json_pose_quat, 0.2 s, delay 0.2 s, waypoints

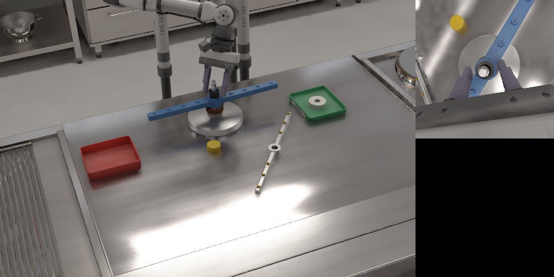R 703 -34 107, 36 -24 -90, -55 -84 0, 48. Camera 2325 -223 1152, -80 8 -60, 13 99 -4
{"arm": {"position": [0.703, -0.034, 0.107], "rotation": [0.066, 0.934, -0.278, 0.213], "gripper": 0.048}}

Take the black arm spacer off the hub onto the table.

{"arm": {"position": [0.704, -0.034, 0.108], "rotation": [0.067, 0.936, -0.275, 0.211], "gripper": 0.017}}
